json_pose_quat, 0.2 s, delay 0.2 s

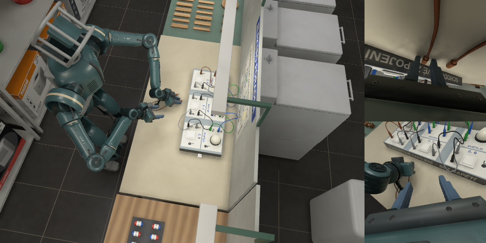R 470 -46 162, 60 52 -61, 65 -76 0, 60. L 556 139 16, 64 31 -71, -46 89 -2, 23. Base. Camera 697 -827 1572, -5 47 -88, 99 17 3
{"right": {"position": [0.470, -0.046, 0.162], "rotation": [0.154, -0.840, -0.314, -0.416], "gripper": 0.060}, "left": {"position": [0.556, 0.139, 0.016], "rotation": [0.374, -0.220, 0.897, 0.082], "gripper": 0.023}, "base": [0.000, 0.000, 0.000]}

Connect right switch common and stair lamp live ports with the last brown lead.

{"right": {"position": [0.470, -0.046, 0.161]}, "left": {"position": [0.557, 0.140, 0.016], "gripper": 0.000}}
